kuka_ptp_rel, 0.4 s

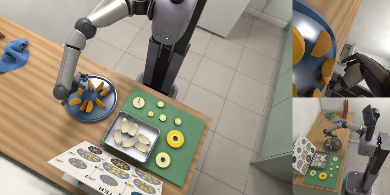R joints 88 33 52 50 -56 -115 125, 426 -256 64, -52 53 -67, -68 -73 -6, 47, tips 12 -2 104, 13 80 105, 5 37 62, -8 34 55. Torso joints 828. Base. Camera 800 160 1016, -42 -11 -90, -44 89 10

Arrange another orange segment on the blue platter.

PTP_REL {A1 0.97, A2 1.86, A3 -1.33, A4 4.30, A5 -0.96, A6 5.53, A7 -5.25}
GRIP(49.1)
SET_index({index_x -1.0, index_y 1.4, index_z 0.1})
